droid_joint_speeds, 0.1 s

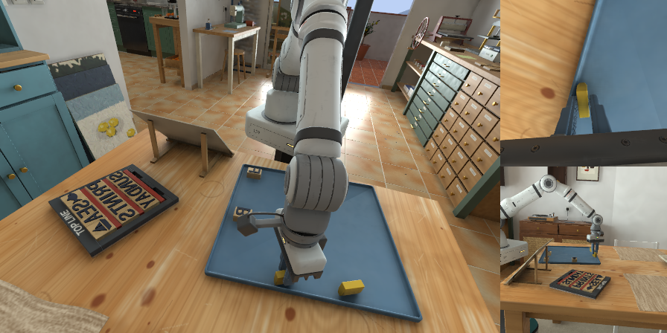R joints -31 50 79 0 51 73, 609 328 39, 0 0 -100, -68 -73 0, 17. Torso joints 422. Base. Camera 865 386 460, -68 -43 -59, -58 81 8

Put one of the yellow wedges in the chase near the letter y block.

[0.00, 0.00, 0.00, 0.00, 0.00, 0.00, 0.93, 0.000, 0.000, 0.000, 0.00]
